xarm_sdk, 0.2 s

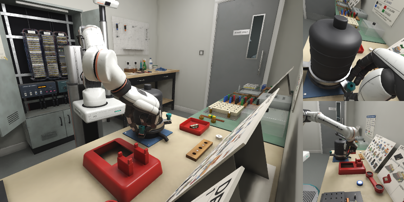R 663 -34 89, -25 9 -96, 34 94 0, 29, tips 21 42 177, 33 92 178, 9 92 178, -14 57 94, -31 56 84. Base. Camera 1123 -361 361, -74 61 -29, 63 77 1
arm.set_servo_cartesian([662.6, -34.2, 89.4, 179.8, -15.6, 159.9])
arm.set_gripper_position(180)
arm.move_thumb(21.4, 41.7, 176.9)
arm.move_index(33.3, 91.8, 178.2)
arm.move_middle(8.7, 91.9, 178.0)
arm.move_ring(-14.0, 56.9, 93.9)
arm.move_little(-30.7, 55.5, 84.4)
base.move(0.0, 0.0, 0.0)

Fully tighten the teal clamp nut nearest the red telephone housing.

arm.set_servo_cartesian([663.1, -34.2, 87.5, 179.8, -15.4, 159.9])
arm.set_gripper_position(125)
arm.move_thumb(21.4, 46.9, 176.9)
arm.move_index(33.3, 86.8, 178.2)
arm.move_middle(8.7, 86.9, 177.9)
arm.move_ring(-14.1, 57.0, 94.0)
arm.move_little(-30.4, 55.5, 84.4)
